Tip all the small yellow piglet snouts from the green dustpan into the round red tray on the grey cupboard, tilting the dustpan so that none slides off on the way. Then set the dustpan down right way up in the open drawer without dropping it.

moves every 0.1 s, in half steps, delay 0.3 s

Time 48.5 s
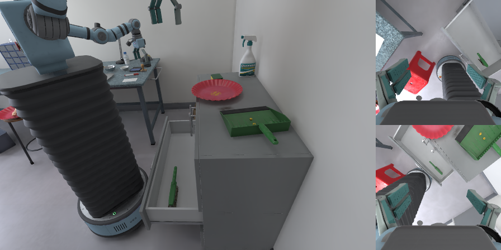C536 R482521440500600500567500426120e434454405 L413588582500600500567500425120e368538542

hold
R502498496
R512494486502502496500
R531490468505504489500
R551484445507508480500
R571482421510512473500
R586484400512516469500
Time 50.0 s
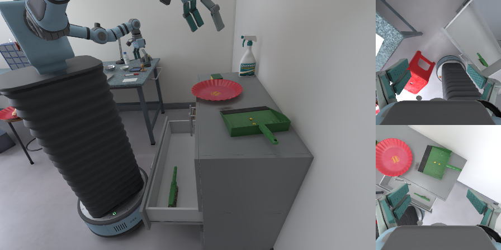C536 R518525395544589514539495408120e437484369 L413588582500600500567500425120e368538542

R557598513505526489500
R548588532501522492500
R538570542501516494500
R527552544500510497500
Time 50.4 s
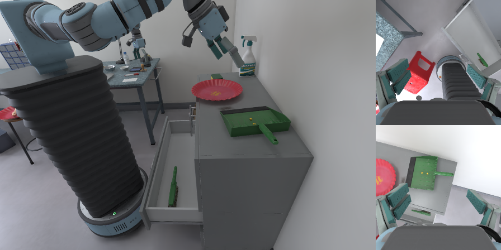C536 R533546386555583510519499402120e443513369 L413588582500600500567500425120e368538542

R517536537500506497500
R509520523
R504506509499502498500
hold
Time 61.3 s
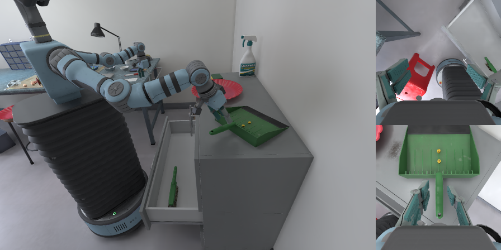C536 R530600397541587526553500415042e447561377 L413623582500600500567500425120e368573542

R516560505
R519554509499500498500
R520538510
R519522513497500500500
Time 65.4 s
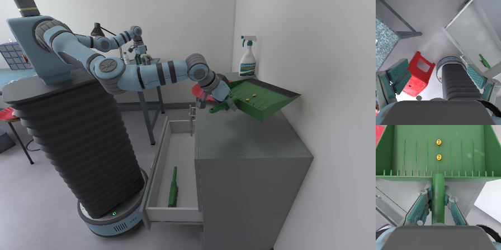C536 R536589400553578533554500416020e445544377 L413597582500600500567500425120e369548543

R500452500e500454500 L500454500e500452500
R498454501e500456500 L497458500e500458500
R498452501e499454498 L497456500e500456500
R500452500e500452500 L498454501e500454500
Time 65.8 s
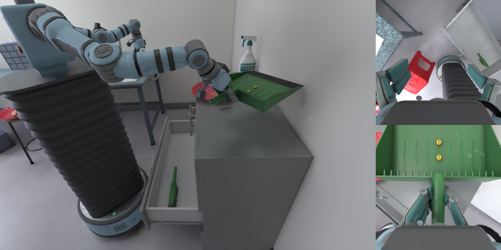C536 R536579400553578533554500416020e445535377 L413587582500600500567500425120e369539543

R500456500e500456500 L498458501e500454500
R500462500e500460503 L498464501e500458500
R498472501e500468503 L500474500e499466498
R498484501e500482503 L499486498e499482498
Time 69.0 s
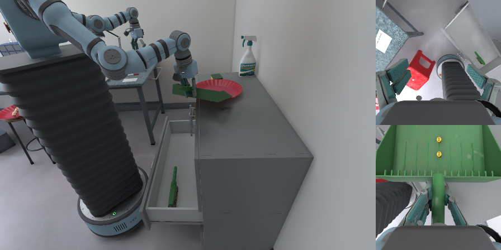C536 R499589436510598519587501451020e441541396 L413573582500600500567500425120e368522542

R507476512491500504500
R505478511492500503500
R507476512494500505500
R507476512494500505500
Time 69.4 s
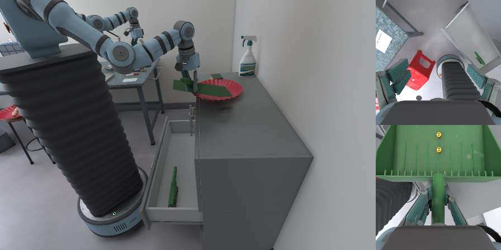C536 R500583439506599511587500451020e445540405 L413573582500600500567500425120e368522542

R507478512491500504500
R507478512492500503500
R508478514492500503500
R509478516492500503500
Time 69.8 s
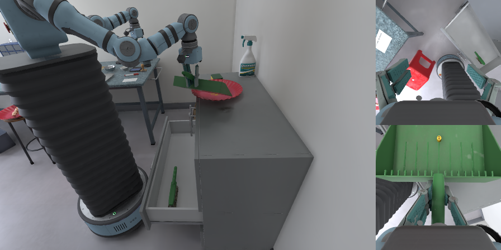C536 R502579441501600504587501451020e448537413 L413573582500600500567500425120e368522542

R509478516491500504500
R507478517492500506500
R507476517491500504500
R510476517492502503500
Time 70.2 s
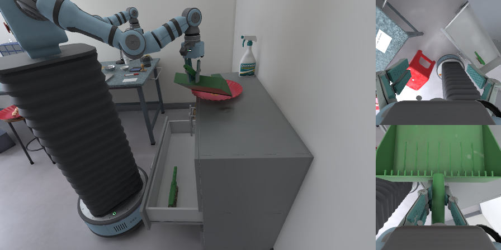C536 R503575444498600496587500451020e451532422 L413573582500600500567500425120e368522542

R510476517492500503500
R509478516492500503500
R508480514492500503500
hold
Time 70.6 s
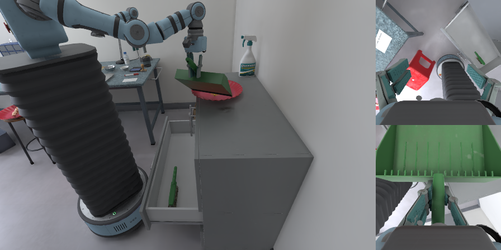C536 R505571447493599489587501450020e454525432 L413573582500600500567500425120e368522542

R504492505500498500500
hold
R500498500
hold
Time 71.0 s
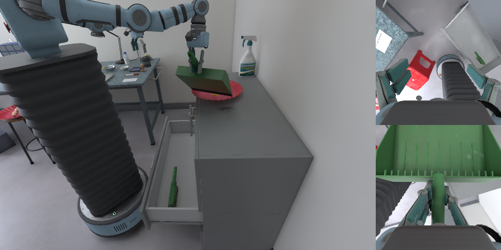C536 R507568449490598483587500450020e456515438 L413573582500600500567500425120e368522542

hold
hold
hold
hold
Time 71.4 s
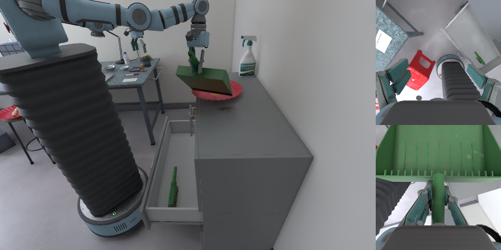C536 R507568449490598483587500451020e456514439 L413573582500600500567500425120e368522542

R501502504506500498500
R500506507512500496500
R500512510519498491500
R499518516524496485500
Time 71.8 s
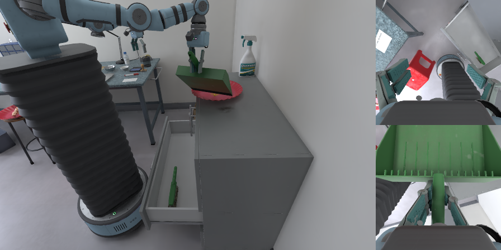C536 R507568450490598483587500451020e456514439 L413573582500600500567500425120e368522542

R497522520530494483500
R494524522533492484500
R492524526534492485500
R491524529534492482500
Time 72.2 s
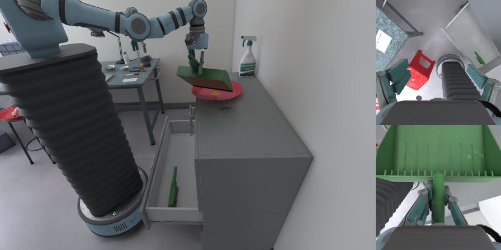C536 R507570452496600495588501452020e454524433 L413573582500600500567500425120e368522542

R490522530537490483500
R484518532535488484500
R478514534535488487500
R467508539535486487500
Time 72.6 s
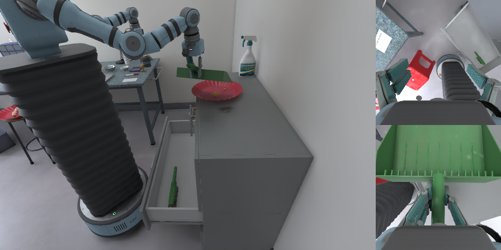C536 R506576457508598518590501457020e449536421 L413573582500600500567500425120e368522542

R447494546530482490500
R425484553524480492500
R407480548518478497500
R393482541510476500500
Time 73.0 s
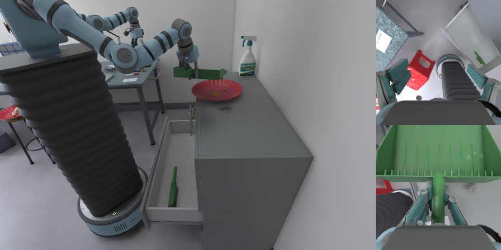C536 R502579464515589542594500466020e443543409 L413573582500600500567500425120e368522542

R388488530504476502500
R389494521501478502500
R401500513500482503500
R414502508498486504500
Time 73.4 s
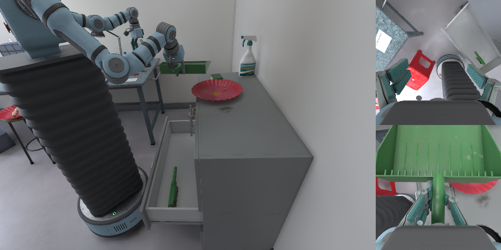C536 R484576473512583554598499480020e436549404 L413573582500600500567500425120e368522542

R435502506498488504500
R455502503
R477500502501496502500
hold
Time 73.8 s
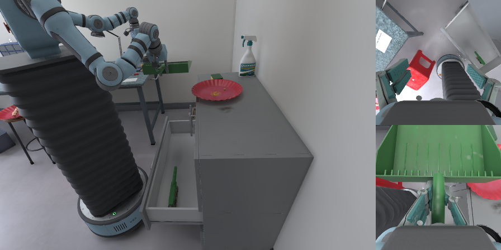C536 R464575476505584554600499492020e428555403 L413573582500600500567500425120e368522542

hold
hold
hold
R500502500503500500500 L498502501
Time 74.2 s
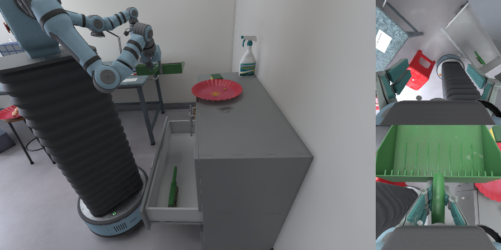C536 R457576477502585553600500495020e426557404 L413573582500600500567500425120e368522542

R500508500e502508496 L498508501e500510500
R500514500e502516499 L499514498e500518500
R498520501e503526500 L499522498e500528500
R498524501e502528499 L500526500e500530500
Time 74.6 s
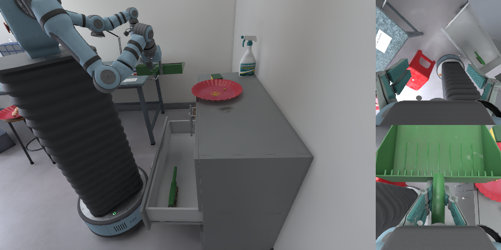C536 R458576477502585553600501495020e426557404 L413573582500600500567500425120e368522542

R499534498e502536499 L500536500e500536500
R500540500e502540496 L500540500e500542500
R500546500e500546497 L500546500e500546500
R500550500e498548497 L500552500e500548500
